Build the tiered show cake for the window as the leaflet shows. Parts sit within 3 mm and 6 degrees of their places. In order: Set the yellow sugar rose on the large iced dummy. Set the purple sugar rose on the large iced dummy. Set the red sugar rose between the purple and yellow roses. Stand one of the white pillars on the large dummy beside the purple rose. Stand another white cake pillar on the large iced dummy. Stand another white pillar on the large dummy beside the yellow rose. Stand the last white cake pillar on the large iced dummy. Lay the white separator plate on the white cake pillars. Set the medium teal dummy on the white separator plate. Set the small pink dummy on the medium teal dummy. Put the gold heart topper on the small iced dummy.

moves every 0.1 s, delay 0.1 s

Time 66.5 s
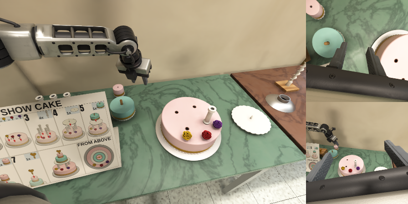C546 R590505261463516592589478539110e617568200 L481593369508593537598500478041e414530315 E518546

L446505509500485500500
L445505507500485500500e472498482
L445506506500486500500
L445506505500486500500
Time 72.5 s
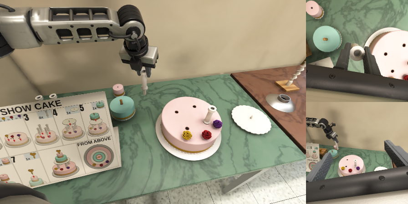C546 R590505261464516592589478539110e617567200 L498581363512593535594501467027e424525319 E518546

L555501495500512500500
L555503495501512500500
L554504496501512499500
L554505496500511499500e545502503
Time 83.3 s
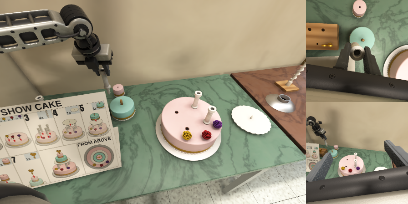C547 R590505261464516592589478539110e617568200 L458582365501594534600500496027e399527305 E518546

L553498486500514499500e524496519
L552499485499514499500
L551500483500514500500
L550501481500513500500
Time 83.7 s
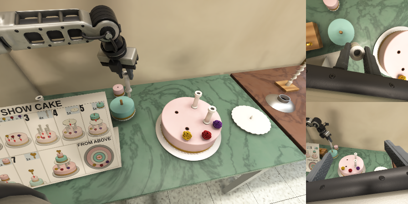C546 R590505261464516592589478539110e617568200 L481581358508594533597500475027e410526313 E518546

L550501480500513500500
L549502478500513499500e530499514
L548503477500513499500e533499513
L548503475500512500500e535499512
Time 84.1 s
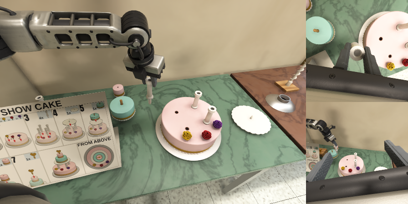C547 R590505261464516592589478539110e617568200 L503582349515594531590500456027e424526319 E518546

L547504474500512500500e536499510
L546505473500512500500
L545506473500511500500
L541508474500510499500
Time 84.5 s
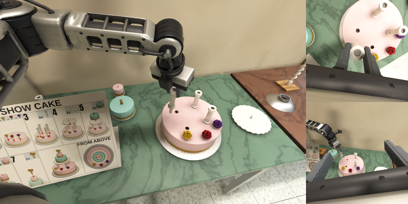C546 R590505261464516592589478539110e617567199 L524583337520594528581500441027e441526323 E518546

L535509477500508499500
L524509484500506500500
L513508492500504500500
L505505497
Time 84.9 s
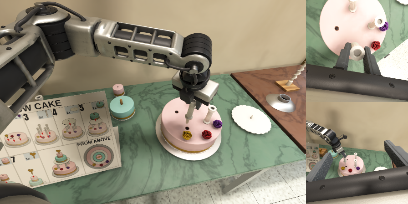C546 R590505261464516592589478539110e617567200 L535587330522594526575500434027e451528324 E518546

hold
hold
L500505499
L500511499
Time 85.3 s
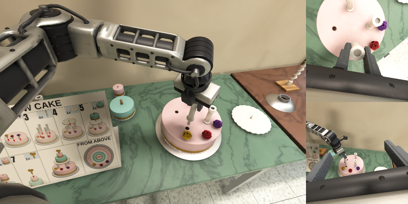C546 R590505261464516592589478539110e617567200 L535589330523594526575500434027e451529324 E518546

L500515500
L500515500
L500516500
L500516500
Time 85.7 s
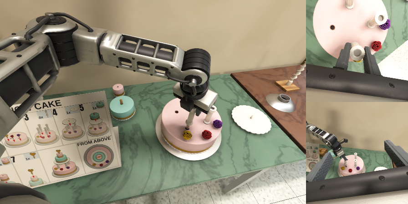C546 R590505261464516592589478539110e617567200 L535595329523594526575500434027e452533324 E518546

L499518500
L499518500
L500515500
L500509500
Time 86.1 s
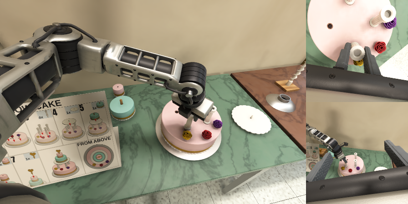C546 R590505261464516592589478539110e617567199 L535603329523594526575500434027e452537323 E518546

L500504500
hold
hold
L500501500500500500514
hold
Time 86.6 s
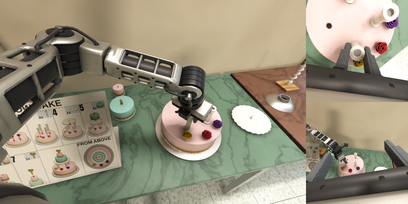C546 R590505261464516592589478539110e617567200 L535604329523594526575500433034e452537323 E518546

hold
hold
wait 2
L500495500
L500489500
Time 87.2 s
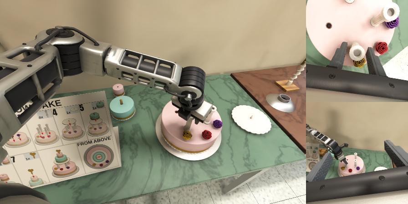C546 R590505261464516592589478539110e617567199 L535603329523594526575500433041e452537323 E518546

L500482500e498487501
L498477501
L491478506500497500500
L482483511499495500500
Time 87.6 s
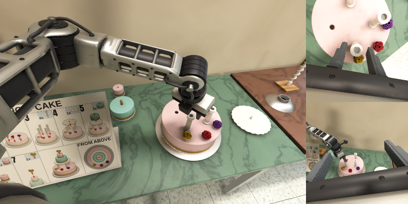C546 R590505261464516592589478539110e617568200 L533595331523594526576500435041e450532324 E518546

L469486518499492500500
L459488523500490500500
L453490525500489500500
L451493525500489500500
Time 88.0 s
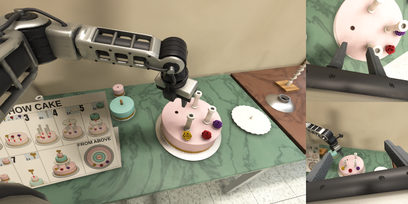C546 R590505261464516592589478539110e617568200 L517589340519594528584499446041e435530323 E518546

L451495525500488501500e462495490
L450495524500487501500e464495488
L450496523500487500500e465497486
L449498521500486500500e466497484
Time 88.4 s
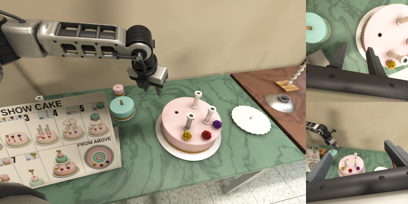C546 R590505261463516592589478539110e617568200 L495587350513594531593499463041e418528317 E518546

L448499520500486500500
L448498519500486501500
L447499517500486501500
L447500516500486500500
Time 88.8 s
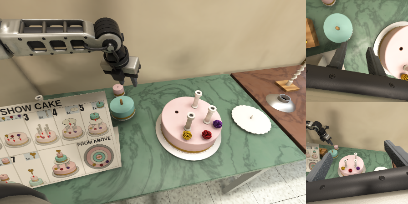C546 R590505261464516592589478539110e617567200 L472586358506594533599500483041e404528309 E518546

L446500514500486500500
L446501512500485501500
L446502511500485501500e479500479
L446502510500486500500e481499479
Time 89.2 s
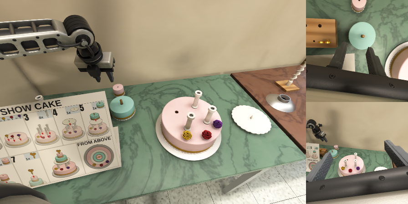C547 R590505261463516592589478539110e617567200 L448587364498594534600500506041e394529300 E518546

L445503507500486500500e482501479
L445504505500486501500e484503480
L445505504500486501500e486502481
L445506503500486500500e488501482
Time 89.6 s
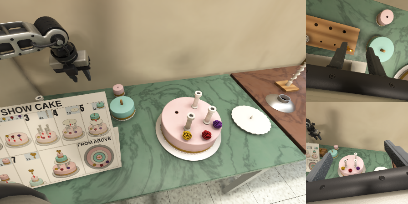C546 R590505261464516592589478539110e617568200 L424589366491594532596500527041e386530290 E518546

L445507501500486500500
L446508500501487500500
L446509499501487501500
L446511498500487501500
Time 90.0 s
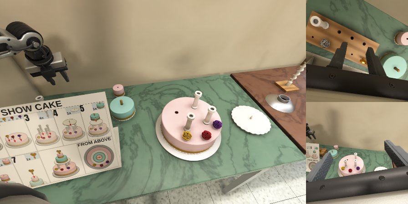C546 R590505261464516592589478539110e617568200 L400593366485594530589500546041e382531283 E518546

L447514497500488500500
L450518496500489500500
L456523496500490500500
L465525497500491501500
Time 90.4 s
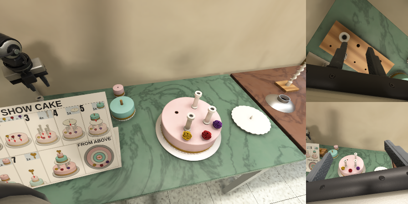C546 R590505261464516592589478539110e617568200 L378600365480594527580500560041e381531280 E518546

L479522498500493501500
L491516499500496500500
L498508500
hold
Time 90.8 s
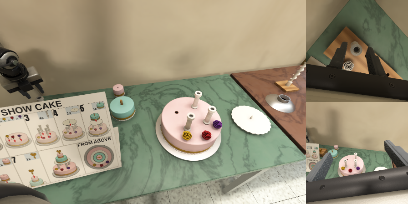C546 R590505261464516592589478539110e617568200 L372608364478594525575500566041e382532282 E518546

hold
hold
L501504500
L502508501
L501514501
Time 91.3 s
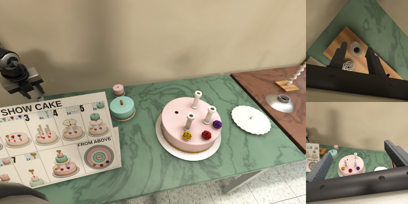C546 R590505261464516592589478539110e617568200 L372609364478594525576500566041e382533283 E518546

L500518500
L500517499
L500512500
L501506500
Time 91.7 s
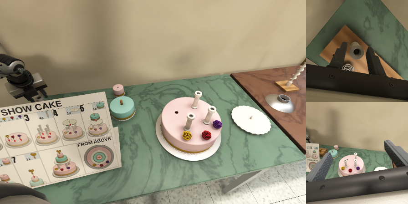C546 R590505261464516592589478539110e617568200 L372616364478594525575500566041e383534285 E518546

L500502500
hold
L500500500
L500500500500500500476
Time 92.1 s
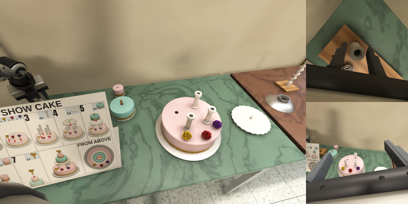C546 R590505261464516592589478539110e617568200 L373617364478594525576500566041e383534285 E518546

hold
L500500500
hold
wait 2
L500494500
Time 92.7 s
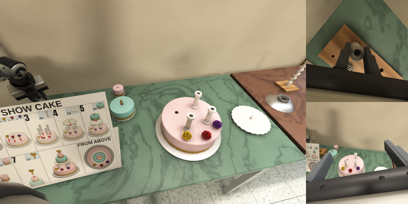C546 R590505261464516592589478539110e617568200 L373617364478594526575500566027e383534285 E518546

L500488500
L500481500
L500477500
L500476500
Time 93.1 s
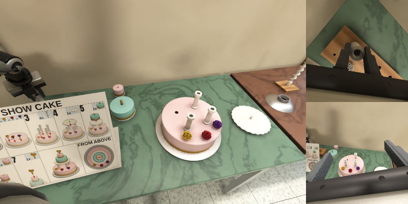C546 R590505261464516592589478539110e617568200 L372609364478594525576500566027e382533282 E518546

L502474500500501500500
L510469499500504500500
L521465499500507500500
L535468498500509500500
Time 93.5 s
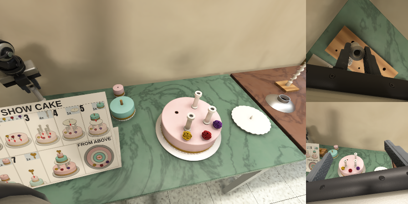C546 R590505261464516592589478539110e617568200 L377596364479594527579500561027e380531279 E518546

L547473497500511500500
L552479496500512500500
L554485495500513500500
L556489495499513500500
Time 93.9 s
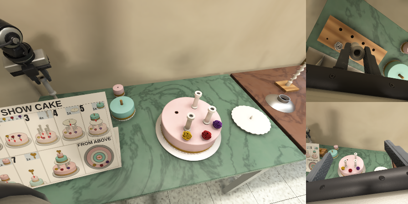C546 R590505261464516592589478539110e617568200 L399586362484594531589500546027e380530279 E518546

L557491496499514500500
Re501500500 L557493496500514499500e508496516
L557494495500514499500
L558493495500515500500
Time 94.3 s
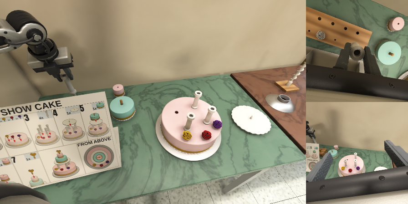C546 R590505261464516592589478539110e617567200 L424582360491594533596500527027e384529286 E518546

L557497495499515500500
L557498495500515500500
L557498495500515499500
L557498495500515499500
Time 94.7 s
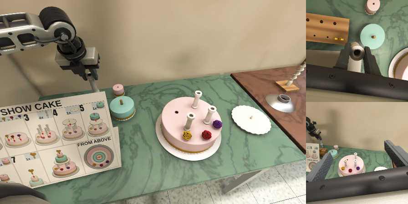C546 R590505261464516592589478539110e617567200 L449581358498594534600501504027e392528297 E518546

L557500495500515500500
L557501494500514500500e531494528
L557501494500514500500
L557501495500514499500
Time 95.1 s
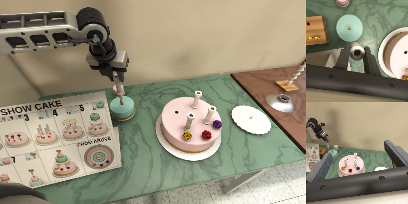C546 R590505261464516592589478539110e617568200 L474581356505594534598501482027e405526309 E518546

L557502495500514499500
L557503495500514500500
L557504494500513500500
L557505494500512500500e544500516
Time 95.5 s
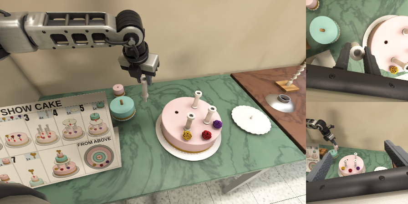C546 R590505261464516592589478539110e617568200 L499583353512594531592501462027e423527319 E518546

L556506495500512499500e546501513
L552508495500511499500e542503509
L545510495500510500500
L531510497501507500500
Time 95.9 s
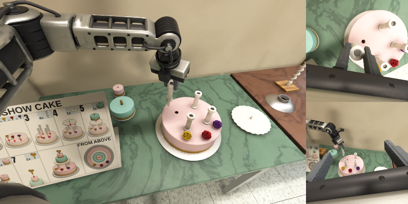C547 R590505261464516592589478539110e617568200 L522586351517594528585501447027e442528323 E518546

L518508498501504499500
L507505499
hold
hold
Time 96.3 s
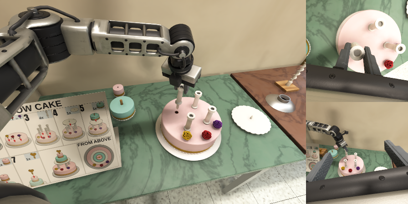C546 R590505261464516592589478539110e617568200 L527589351519594529583500444027e446530324 E518546

hold
L500505500
L500511500
L500514500
L500514501
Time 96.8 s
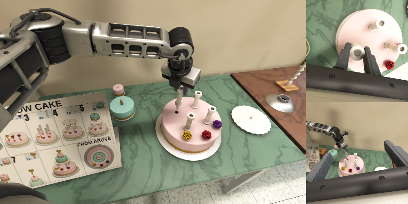C546 R590505261464516592589478539110e617568200 L527592350519594528583500444027e446532324 E518546

L500515500
L500517500
L500518500
L500518500
